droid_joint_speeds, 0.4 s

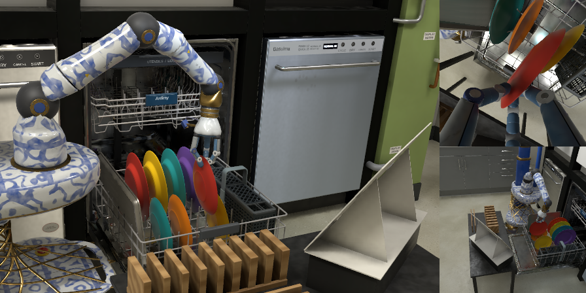R joints 7 50 17 84 -27 60 22, 564 -9 556, -14 -20 -97, 99 -1 -14, 1, tips 0 -12 146, 6 3 146, -5 4 146. Torso joints 238. Base. Camera -203 -1510 1264, 45 82 -36, 89 -46 6

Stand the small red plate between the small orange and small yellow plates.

[-0.21, 0.20, -0.03, -0.08, -0.01, -0.09, 0.20, 1.00, 0.000, 0.000, 0.000, 0.000, 0.000, 0.000, 0.000, 0.000, 0.000, 0.000, 0.000, 0.000, 0.000]
